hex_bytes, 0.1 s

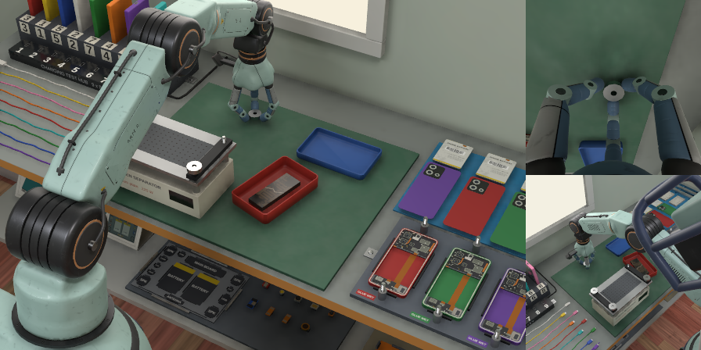R -40 1198 1565, 1 100 1, 87 -1 50, 29, tips 0 -23 147, 19 11 147, -19 11 147. Base. Camera 1222, -1 66 75, 100 2 0

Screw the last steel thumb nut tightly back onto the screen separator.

800800800800800800ECE800800800800800800800800800800800800
